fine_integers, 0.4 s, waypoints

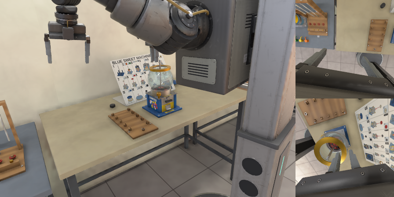R 507 -99 284, 1 0 -100, 98 -22 1, 27. L 424 402 381, 19 8 -98, -34 -93 -14, 110. Base. Camera -277 669 497, 69 -62 -37, -68 -73 -7
50721,-9866,28412,24471,19612,193,2691,42428,40198,38128,-29667,5409,-2640,11000,0,0,0

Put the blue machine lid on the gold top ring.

52908,-15350,31255,27110,16391,980,2691,42442,40150,38140,-29663,5409,-2635,11000,-6,0,1
